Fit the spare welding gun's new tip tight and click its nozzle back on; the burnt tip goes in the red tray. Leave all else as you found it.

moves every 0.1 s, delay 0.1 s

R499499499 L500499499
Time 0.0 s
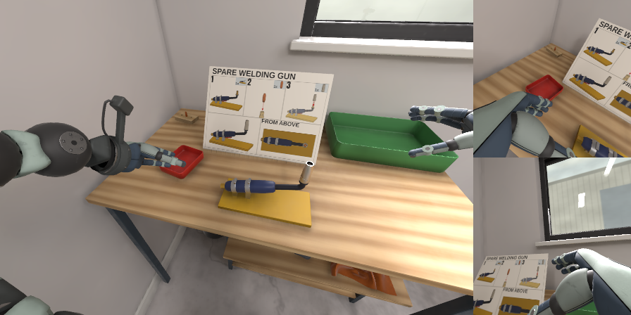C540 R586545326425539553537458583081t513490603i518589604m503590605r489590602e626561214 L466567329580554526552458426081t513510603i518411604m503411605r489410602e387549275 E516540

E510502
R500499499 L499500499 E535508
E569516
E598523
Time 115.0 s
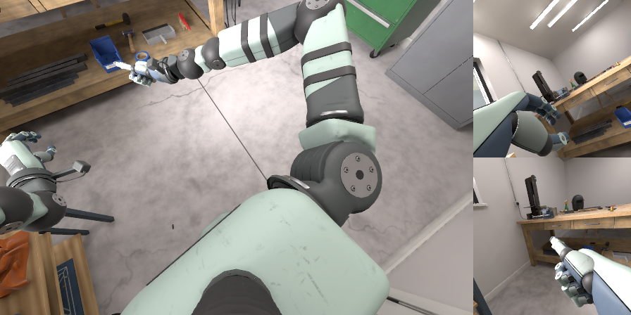C566 R425600351429551452441493580000t555580567i519534550m505531548r490529545e540552347 L386598303468567567564567463021t513478604i520443605m506444605r492466555e420515240 E460566

R500520499e498522500 L501521499e500523502
R501521499e499522500 L500521499e500523501
R501522499e499523500 L500522499e500523502
R500520499e499522500 L500521499e500522501
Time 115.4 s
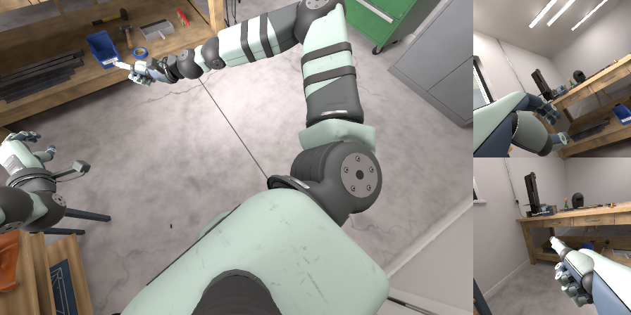C566 R425600351429551452441493580000t555580567i519534550m505531548r490529545e540552347 L386597303468567567564567463021t513478604i520443605m506444605r492466555e420515240 E460566

R500521499e498522500 L501522499e500523502
R500519499e498521500 L501520499e500522501
R500520499e499522500 L501521499e500522501
R501521499e499523500 L500521499e500522501
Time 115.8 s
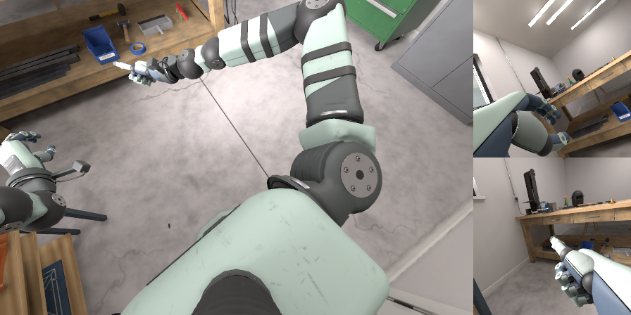C566 R425600351429551452441493580000t555580567i519534550m505531548r490529545e540552347 L386597303468567567564567463021t513478604i520443605m506444605r492466555e420515240 E460566

R501522499e499523500 L500521499e500523502
R500519499e499521500 L501519499e501521501
R500520499e498521500 L501521499e500522502
R500520499e498521500 L500521499e500522501
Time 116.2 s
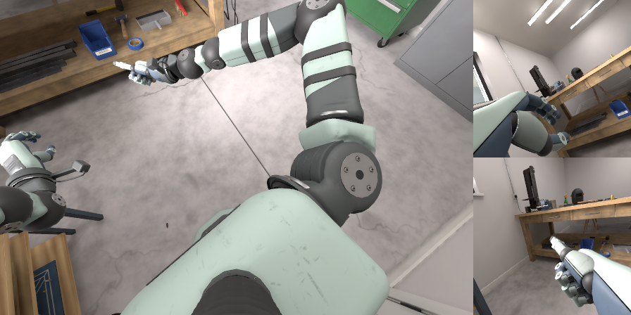C566 R425600351429551452441493580000t555580567i519534550m505531548r490529545e540552347 L386597303468567567564567463021t513478604i520443605m506444605r492466555e420515240 E460566

R500521499e498522500 L500521499e500523501
R500520499e499522500 L500520499e500522501
R501520499e499522500 L501520499e500522501
R501520499e499522500 L500520499e500522501
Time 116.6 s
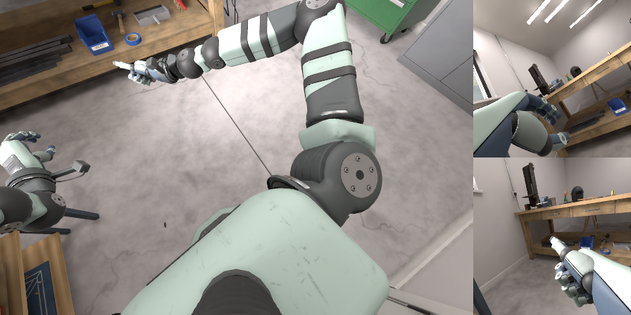C566 R425600351429551452441493580000t555580567i519534550m505531548r490529545e540553347 L385597303468567567564567463021t513478604i520443605m506444605r492466555e420516240 E460566

R500521499e499522500 L501521500e500522502
R500520499e498521500 L500520500e500522502
R500519499e499521500 L501519499e501521501
R500516499e500519500 L500517499e502519499
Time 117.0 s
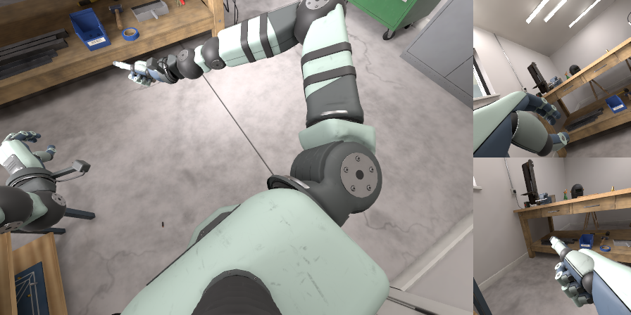C566 R425600351429551452441493580000t555580567i519534550m505531548r490529545e540552347 L385597303468567567564567463021t513478604i520443605m506444605r492466555e420515240 E460566

R501513499e500518499 L501514499e503517497
R501510499e500513500 L500510499e502513498
R500507499e499509500 L501507499e500509501
R500503499 L500504499e499505502
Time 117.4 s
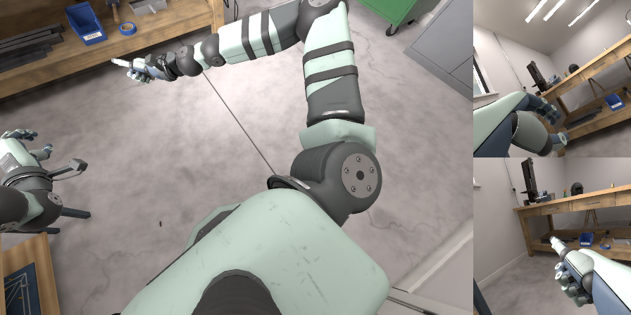C566 R425598351429551452441493580000t555580567i519534550m505531548r490529545e540551347 L386595303468567567564567463021t513478604i520443605m506444605r492466555e421513239 E460566

Le499503502
L500500499
hold
hold
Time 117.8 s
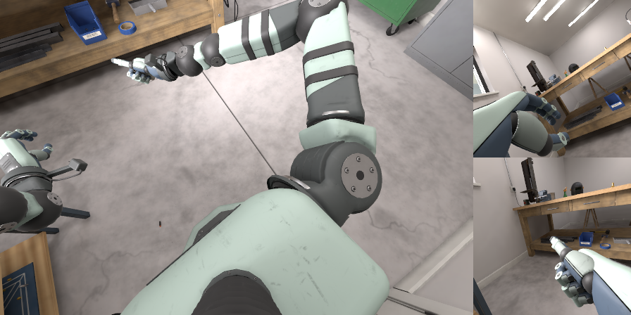C566 R425598351429551452441493580000t555580567i519534550m505531548r490529545e540551347 L385595303468567567564567463021t513478604i520443605m506444605r492466555e420514239 E460566

hold
R500503499 L500503499
R500507499e498508500 L500507499e500508502
R500513500e499514500 L501512500e501514501
R500517500e499519500 L501517500e501519500
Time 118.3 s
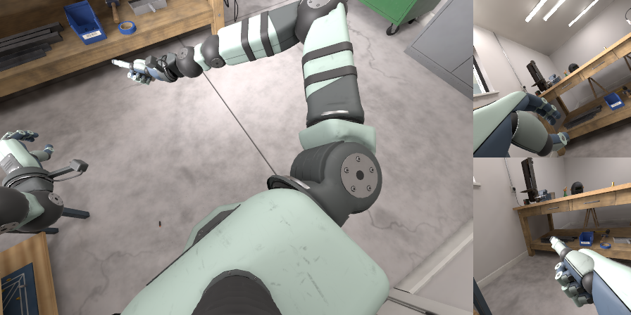C566 R425599351429551452441493580000t555580567i519534550m505531548r490529545e540551347 L385596303468567567564567463021t513478604i520443605m506444605r492466555e420513240 E460566

R500520499e499521500 L501521499e499522502
R501525499e498523501 L500525499e497525504
R501525499e498523501 L500525499e497525504
R500522500e498522500 L500522499e499523502
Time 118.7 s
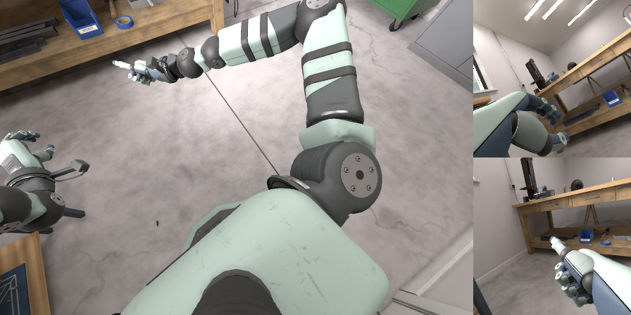C566 R425600351429551452441493580000t555580567i519534550m505531548r490529545e540552347 L386597303468567567564567463021t513478604i520443605m506444605r492466555e420515240 E460566

R500518499e499521500 L500519499e500521501
R500519499e499521500 L500520499e500522502
R500519500e499520500 L500519500e500521501
R500520500e499521500 L501520500e500522501
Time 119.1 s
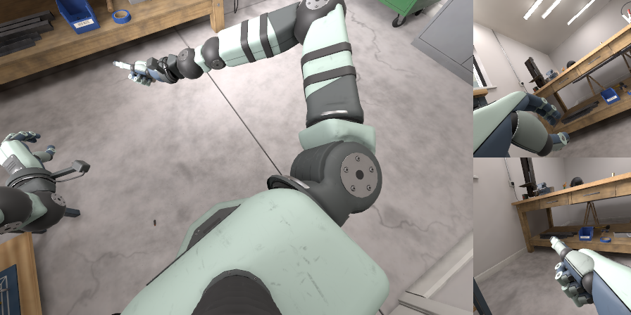C566 R425600351429551452441493580000t555580567i519534550m505531548r490529545e540551347 L385598303468567567564567463021t513478604i520443605m506444605r492466555e419514240 E460566

R501521499e499522500 L501521499e500522501
R501520499e499521500 L501520499e500522501
R500520499e499521500 L500521499e500522502
R500519499e499521500 L500520500e500521501
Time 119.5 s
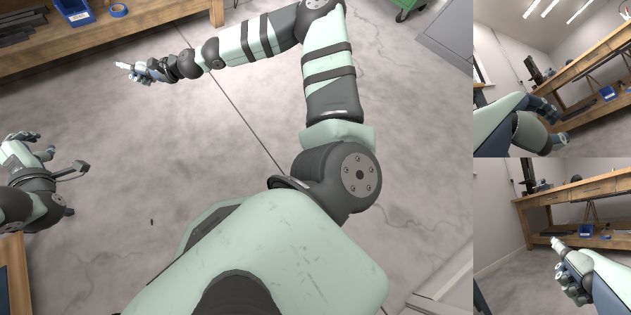C566 R425600351429551452441493580000t555580567i519534550m505531548r490529545e540551347 L386597303468567567564567463021t513478604i520443605m506444605r492466555e420514240 E460566

R500520499e499522500 L500520500e500522501
R500520500e499522500 L501520499e500522501
R500520500e499521500 L500520499e500522501
R500519499e499521500 L500520499e500521501
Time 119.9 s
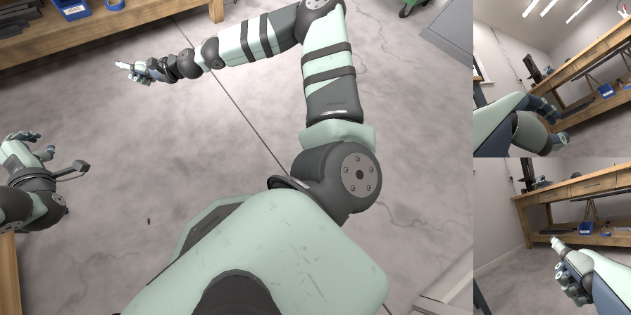C566 R425600351429551452441493580000t555580567i519534550m505531548r490529545e539551347 L386597303468567567564567463021t513478604i520443605m506444605r492466555e419514241 E460566

R501519499e499521500 L500520499e500521501
R501520500e499521500 L501520499e500521501
R500520500e499521500 L501519500e500521501
R500519499e499521500 L500519500e500521501
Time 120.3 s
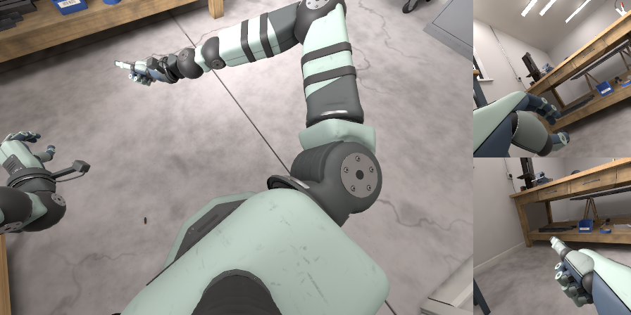C566 R425600351429551452441493580000t555580567i519534550m505531548r490529545e540551347 L385597303468567567564567463021t513478604i520443605m506444605r492466555e419514241 E460566

R500518499e499520500 L500518500e501520500
R500514499e500518499 L500515499e503518498
R500509499e500513499 L501510499e503513498
R501504499 Le501507499
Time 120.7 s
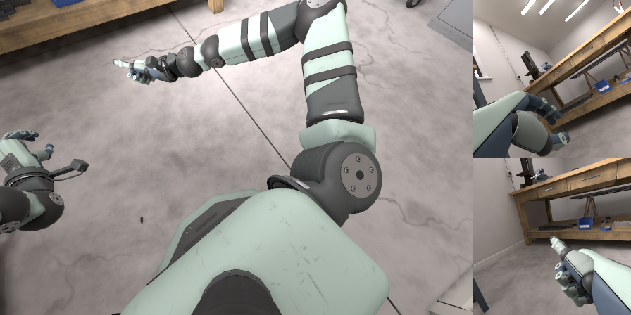C566 R425598351429551452441493580000t555580567i519534550m505531548r490529545e540551347 L385596303468567567564567463021t513478604i520443605m506444605r492466555e421514239 E460566

L500501500
R500500500
hold
hold
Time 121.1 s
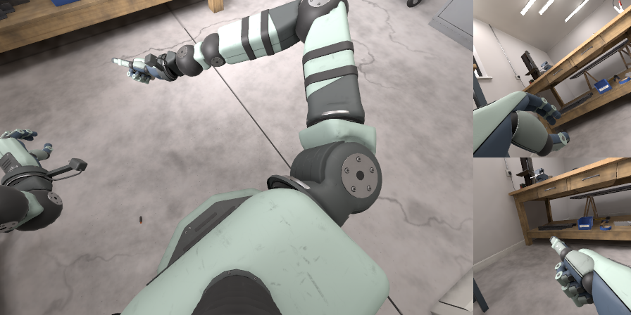C566 R425598351429551452441493580000t555580567i519534550m505531548r490529545e540551347 L385596303468567567564567463021t513478604i520443605m506444605r492466555e421514240 E460566

hold
Lt500502501i500497501m499501500
Lt500510502i499488502m499510493
Lt500521501i497477501m499516479
Lt500527499i495473498m500518464
Lt500523497i495480496m501509468
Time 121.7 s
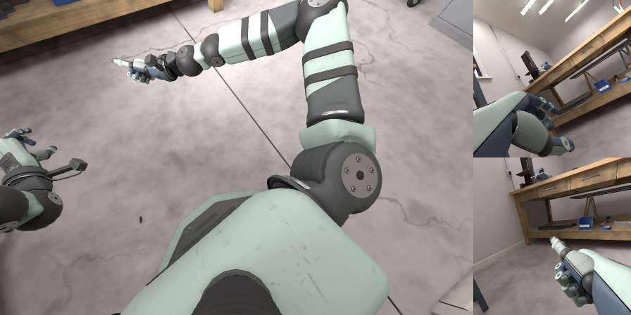C566 R425598351429551452441493580000t555580567i519534550m505531548r490529545e540551347 L385596303468567567564567463037t512492606i518426607m504458590r492466555e421514240 E460566

Li496490497m500501482
Lm500500493
Lm500500497
hold
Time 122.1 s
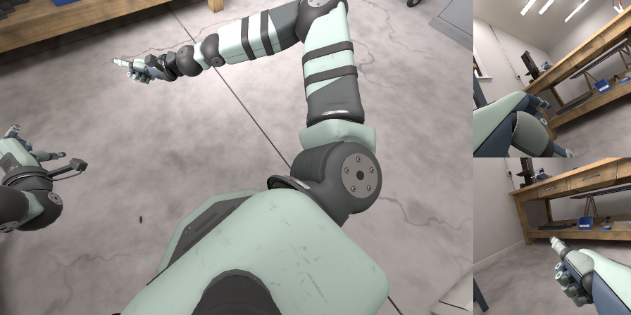C566 R425598351429551452441493580000t555580567i519534550m505531548r490529545e540551347 L385596303468567567564567463060t512510603i513412604m505463564r492466555e421514240 E460566

L501499503499499498500t500493501i499503501
L500494516497497494500t500490498i499506501e487502488
L497494525495494489500t500488494i500509499e495502497
L493508522495488486500t500489489i500510494e500510516
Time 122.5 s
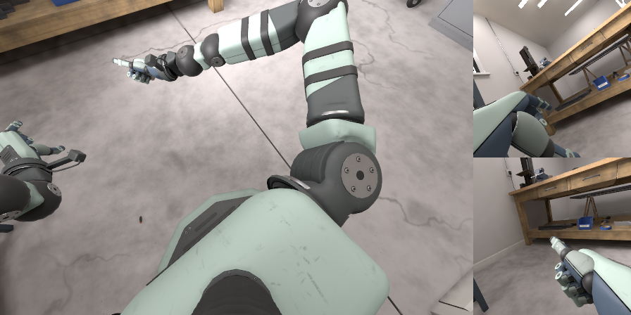C566 R425598351429551452441493580000t555580567i519534550m505531548r490529545e540551347 L385594308471571564569562463049t512502603i512416605m505463563r492466555e418514237 E460566

L489527511496482485500t500489489i500510490e498522530
L487543493499481490500t501490492i500509488e496533538
L487552478501482495500t501489496i501509492
L487556471502483498500i501509496
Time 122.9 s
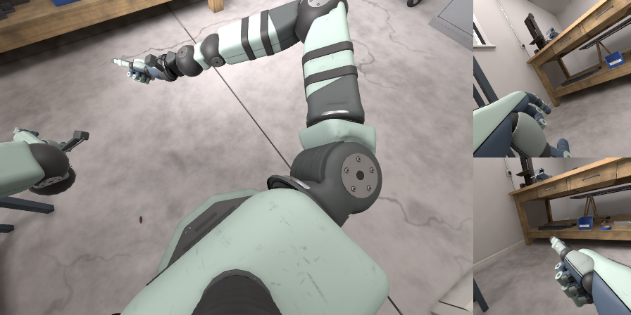C566 R425598351429551452441493580000t555580567i519534550m505531548r490529545e540551347 L380608309469579554586547479028t513488591i513431593m505463563r492466555e417522247 E460566

L487556471502483498500i501510499e503554539
L490556471501483497500t500499500i500505500e518551540
L492555472500483497500i500505500e515550531
L496556472498484495500i500503500e511546522
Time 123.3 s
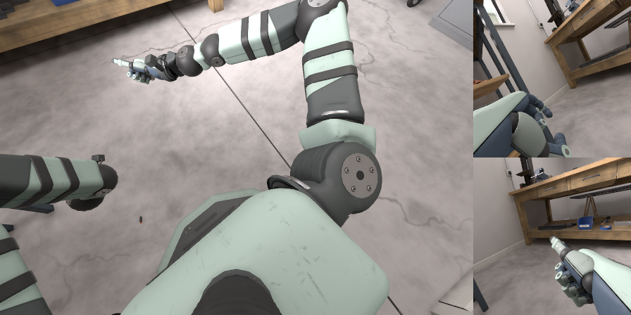C566 R425598351429551452441493580000t555580567i519534550m505531548r490529545e540551347 L375632297460579546590544502018t514482590i514440591m505463563r492466555e418543263 E460566

R500499499 L501557472496485491500t500498500e504540512
L508555473493487489500t501496500
L513555474491488486500t500499500i500502500
L519553475489489483500t501497499i501505499m500500498r500500499
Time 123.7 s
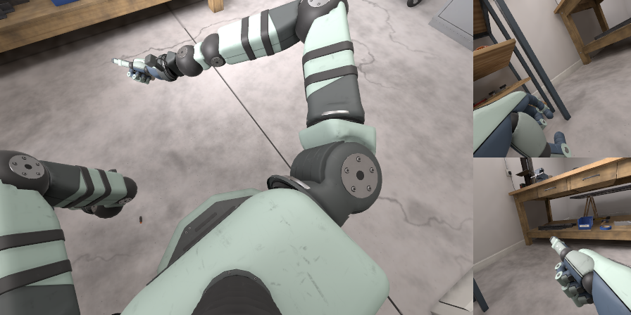C566 R425598351429551452441493580000t555580567i519534550m505531548r490529545e540551347 L377656284462587531593533518014t514480591i514443591m505463563r492466555e420561269 E460566

L523552476487490481500t500498500i500501500m501500500r500501500
L526551478486492480500t500498500i500501500
L526550480487493480500i499498500m500500501r500500501
L522548483490494484500
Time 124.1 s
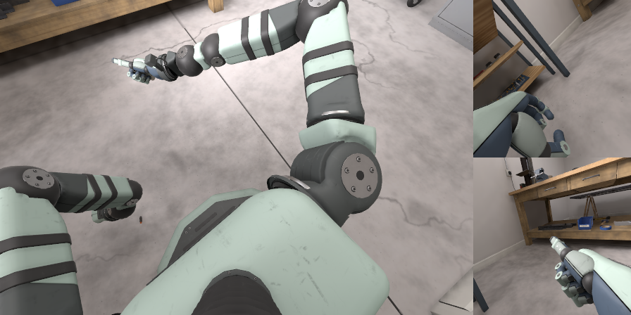C566 R425598351429551452441493580000t555580567i519534550m505531548r490529545e540551347 L388679274486598510596511527011t514478590i514445591m506463562r492467555e416571267 E460566

L515544488493496489500i500499500
L508537494496498494500
L502527498
L500513499500500499500
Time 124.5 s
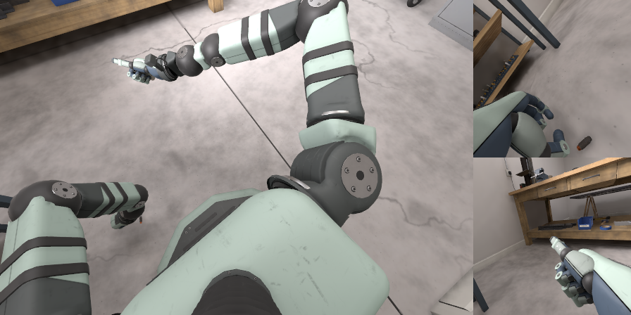C566 R425598351429551452441493580000t555580567i519534550m505531548r490529545e540551347 L394698269499600500595501532011t514477590i514444591m505463562r492466556e417586265 E460566

L500503500
hold
hold
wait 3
L499500501
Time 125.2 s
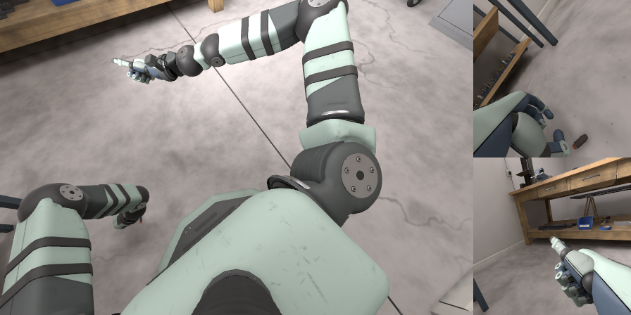C566 R425598351429551452441493580000t555580567i519534550m505531548r490529545e540551347 L394699269500600500595500532011t514477590i514444591m505463562r492466556e417587265 E460566

hold
hold
L501500500
L503505501500502500500
L506512501500504500500
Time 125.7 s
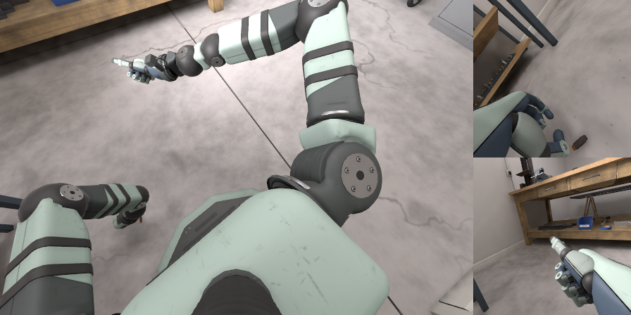C566 R425598351429551452441493580000t555580567i519534550m505531548r490529545e540551347 L394699270500600500595500532011t514477590i514444591m505463562r492466556e417587265 E460566

L508515501500504500500
L508515501500504500500
L508514502500505500500
L507512502501504500500
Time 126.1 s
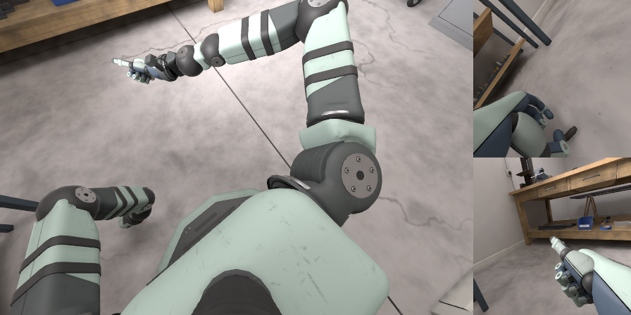C566 R425598351429551452441493580000t555580567i519534550m505531548r490529545e540551347 L397705270500600500597500526011t514477590i514444591m505463562r492466556e421594265 E460566

L504507501
L501502500500501500500
hold
L500499500
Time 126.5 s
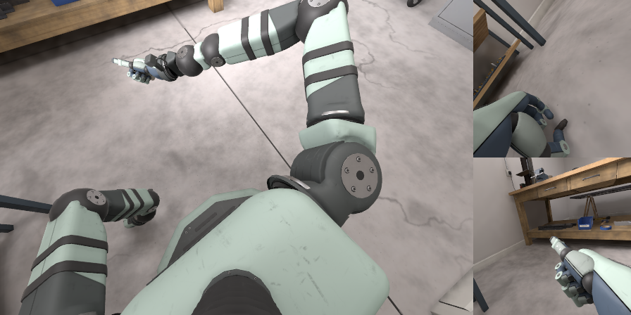C566 R425598351429551452441493580000t555580567i519534550m505531548r490529545e540551347 L398708271500600500597500523011t514477590i514444591m505463562r492466556e422596265 E460566

L500500500
L500502500
L500503499
L500504499
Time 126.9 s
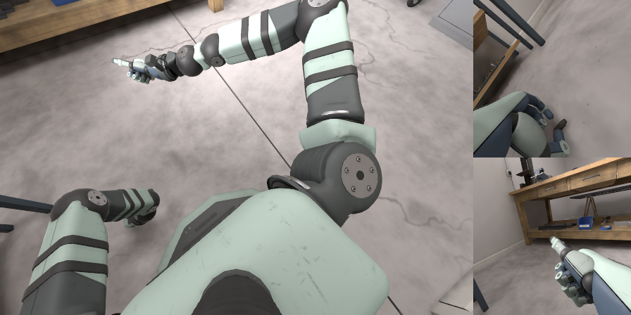C566 R425598351429551452441493580000t555580567i519534550m505531548r490529545e540551347 L398709271500600500597500522011t514477590i514444591m505463562r492466556e422596264 E460566

L500504500
L500504500
L500504500
L500504500
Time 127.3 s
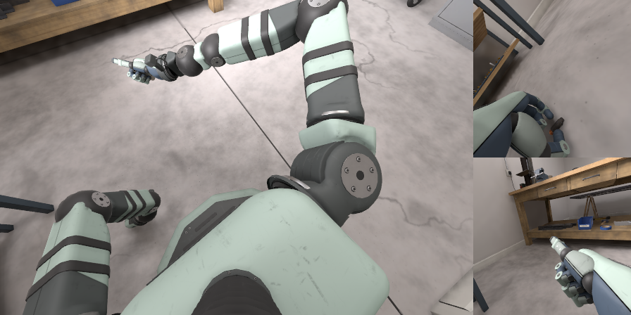C566 R425598351429551452441493580000t555580567i519534550m505531548r490529545e540551347 L398711271500600500597500522011t514477590i514444591m505463562r492466556e423598264 E460566

L500504500
L500505500
L500505500
L500504500
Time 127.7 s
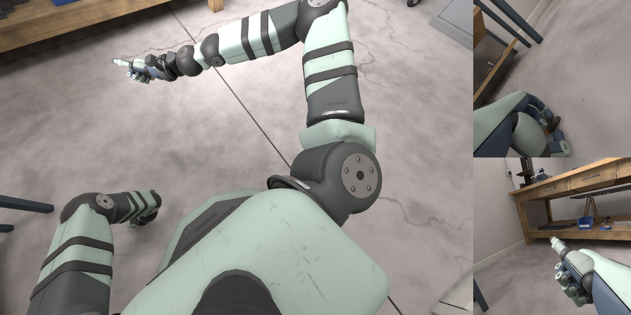C566 R425598351429551452441493580000t555580567i519534550m505531548r490529545e540551347 L398713271500600500597500522011t514477590i514444591m505463562r492466556e424600263 E460566

L500503500
L500499500i500499501
Lt501501500
Lt500501500
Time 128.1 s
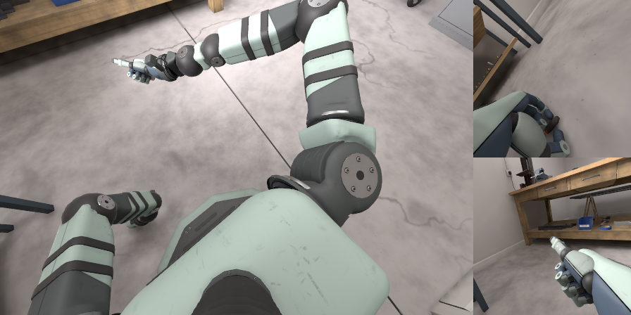C566 R425598351429551452441493580000t555580567i519534550m505531548r490529545e540551347 L398713271500600500597500522012t514478590i515443591m505463562r492466556e424600263 E460566

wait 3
L500500499t500497500i500502500
L500500498t500495500i500505500
L500500497
Li500505500
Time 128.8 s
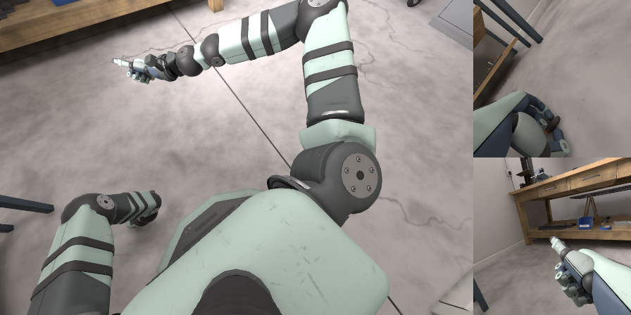C566 R425598351429551452441493580000t555580567i519534550m505531548r490529545e540551347 L398713270500600500597500522008t514475590i515446591m505463562r492466556e424600263 E460566

Li500505500
Lt500498500
Li500505500
Lt500497500i500505500
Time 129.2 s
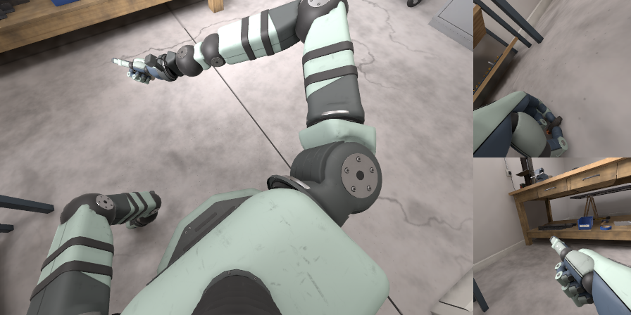C566 R425598351429551452441493580000t555580567i519534550m505531548r490529545e540551347 L398713270500600500597500522003t514473590i515451592m505463562r492466556e424600263 E460566

Lt500497500i500503500
L501501500t500499499i500501499r500500499
L501502500t501497498i501503498m500500497r500500497
hold
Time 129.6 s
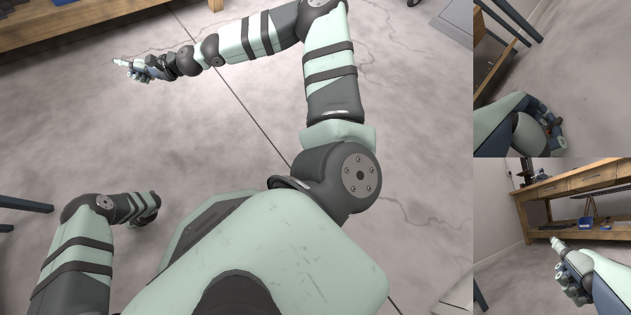C566 R425598351429551452441493580000t555580567i519534550m505531548r490529545e540551347 L398713270500600500597500523001t514472590i515452592m505463562r492466555e424600263 E460566

Lt501496499i501504499
Lm500500497r500500498
Lr500500498
L500499500t501495498i501505498m500500497r500500498
L501497500t501494497i501506497m500500497r500500498
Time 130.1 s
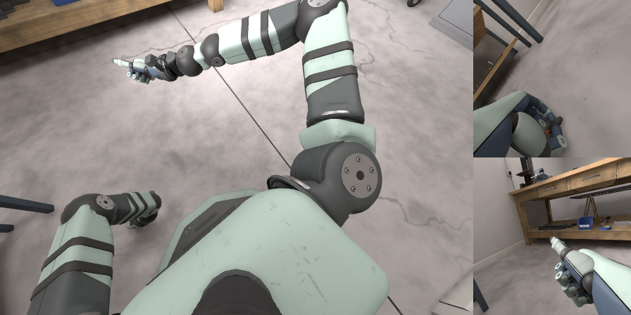C566 R425598351429551452441493580000t555580567i519534550m505531548r490529545e540551347 L398713270500600500597500523001t515471590i516453591m505463558r492466552e424601263 E460566

L501494500i501507497r500500498
L500491500m500500498r500500498
L499489500m500499498r500499498
L500487500t501494497
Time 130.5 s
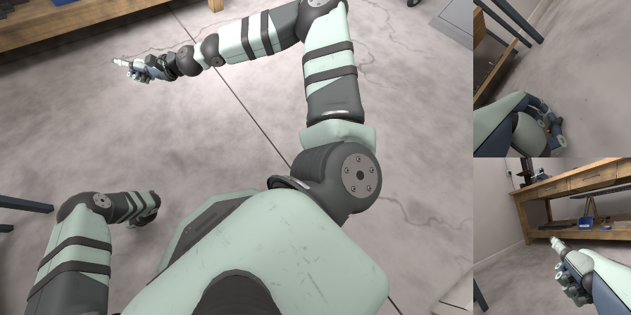C566 R425598351429551452441493580000t555580567i519534550m505531548r490529545e540551347 L398711270500600500597500522000t515471590i517454592m505463555r492466549e423598264 E460566

L500483500r500499499
L500478500
L500478500
Lr499499499
